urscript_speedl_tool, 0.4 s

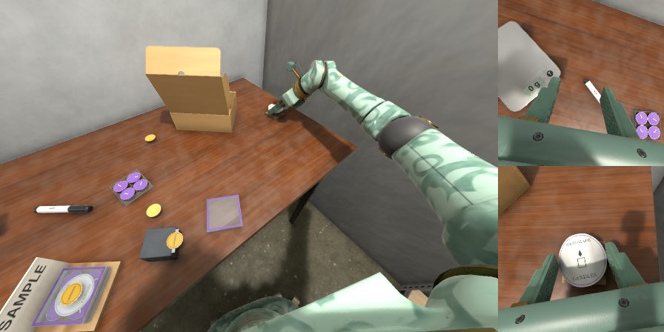R 113 389 609, -50 77 40, 62 0 78, 61. L -535 201 108, -41 80 44, 73 0 68, 52. Base. Camera 425, 0 79 61, 100 0 0

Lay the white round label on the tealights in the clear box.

speedl(in_tool([0.039, -0.029, -0.027, 0.02, 0.01, 0.00]), a=5) # right
rq_move(115) # right
speedl(in_tool([0.000, 0.000, 0.000, 0.00, 0.00, 0.00]), a=5) # left
rq_move(134) # left
set_base([0.000, 0.000, 0.000])
